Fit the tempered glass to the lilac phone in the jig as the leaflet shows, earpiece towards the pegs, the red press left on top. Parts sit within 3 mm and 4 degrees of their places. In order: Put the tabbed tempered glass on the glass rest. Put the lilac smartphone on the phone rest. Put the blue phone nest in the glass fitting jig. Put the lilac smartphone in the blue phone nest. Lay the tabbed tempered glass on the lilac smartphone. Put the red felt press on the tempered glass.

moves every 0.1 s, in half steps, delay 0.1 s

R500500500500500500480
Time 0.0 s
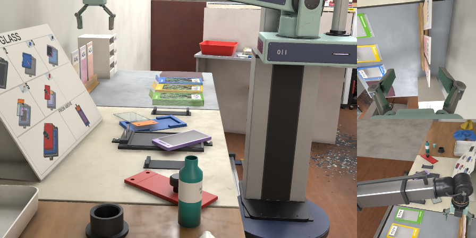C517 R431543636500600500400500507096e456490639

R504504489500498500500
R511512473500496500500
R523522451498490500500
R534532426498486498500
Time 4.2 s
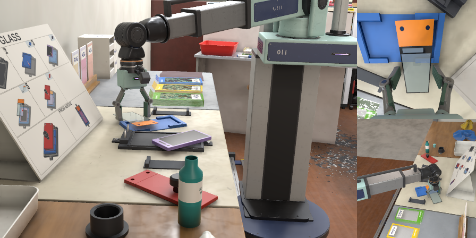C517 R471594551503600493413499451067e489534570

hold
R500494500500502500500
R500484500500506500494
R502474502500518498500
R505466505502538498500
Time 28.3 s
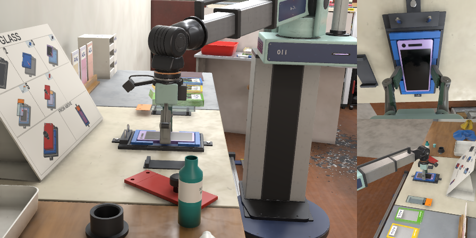C517 R496592505500600500504500600067e511532525

hold
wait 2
R500498500
R500482500
R501464504500500500495
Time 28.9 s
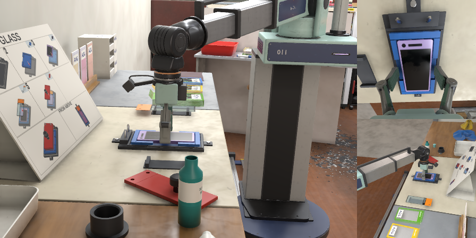C517 R496592505500600500504500600081e511532525

R502440518
R502430538
R505440573
R505460603
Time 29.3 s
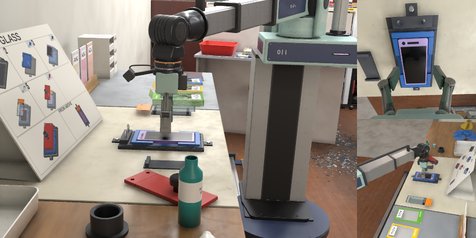C517 R496584507500600500504500600076e511526527

R505482625
R507492633
R507498637
R507500637
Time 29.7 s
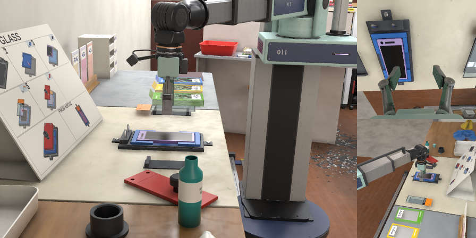C517 R496579525500600500504500600076e513521544

R507500637
R507500635
R506500629
R506502621
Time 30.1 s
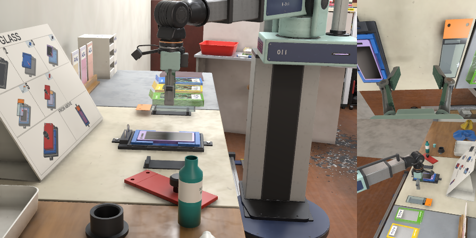C517 R497579547500600500504500600076e515521565

R505506605
R505510587
R503518563
R502522540
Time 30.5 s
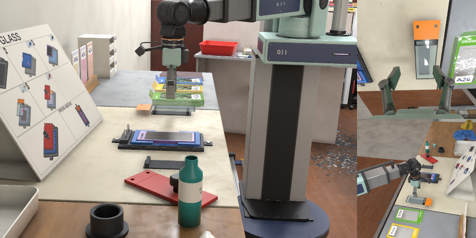C517 R498580564500600500504500600076e517522581

R500518522
hold
hold
hold
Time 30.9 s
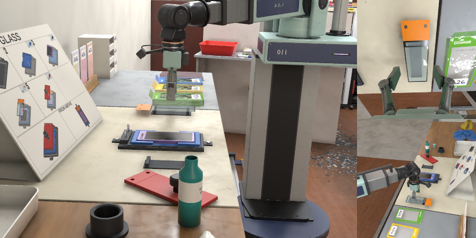C517 R498583570500600500504500600076e518524586

hold
R500514500
R500530500
R500540500
R500540500
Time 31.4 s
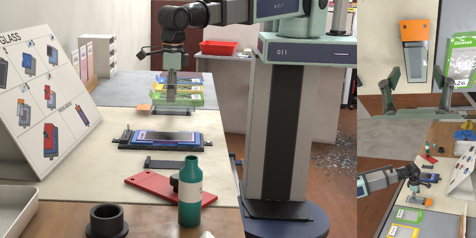C517 R498585571500600500504500600076e518525586

R500534500
R500526500
R500518500
hold
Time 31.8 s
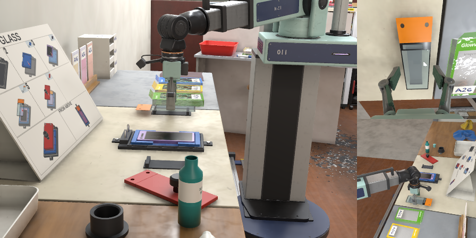C517 R498590570500600500504500600076e518530586

hold
hold
hold
R500500500500500500482
hold
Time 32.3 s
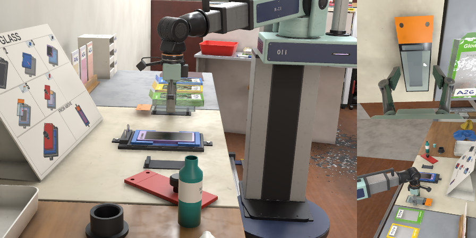C517 R498592571500600500504500600076e518531586

hold
hold
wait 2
R500492500500500500494
R500480500
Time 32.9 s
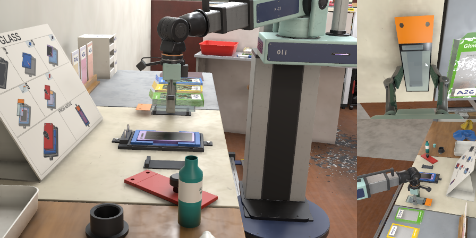C517 R498592571500600500504500600063e518531586

R499464494
R499448484
R498446458
R495456425
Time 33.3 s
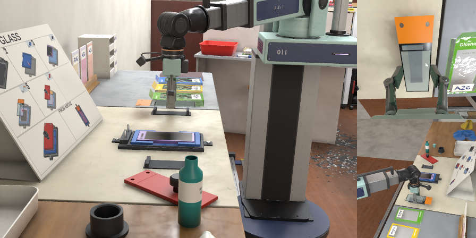C517 R498587570500600500504500600063e518527585

R493474395
R491486375
R491494365
R490498361
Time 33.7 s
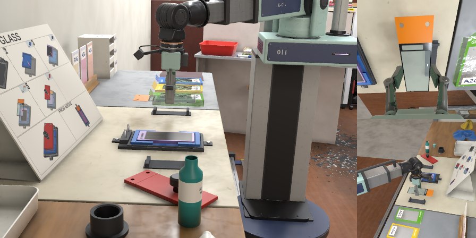C517 R497581556500600500504500600063e516523572

R490500361
R492500359
R493500363
R492500369
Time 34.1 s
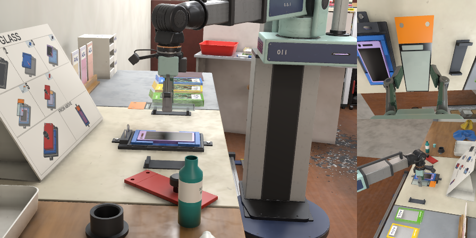C517 R496581534500600500504500600063e513523552

R493500383
R494500399
R494504420
R496506440
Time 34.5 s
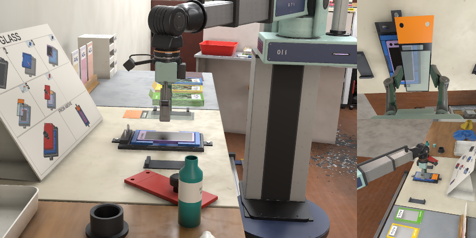C517 R495581514500600500504500600063e510523533

R498508460
R500506478
hold
hold
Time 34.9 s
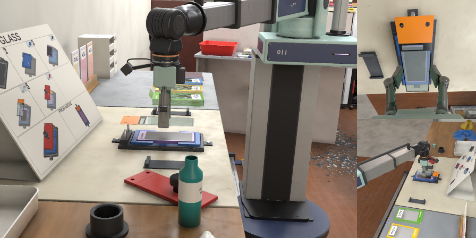C517 R494582506500600500504500600063e510524526

hold
R500506500498500500500
R500512500
R500522500496500501500
R500528500
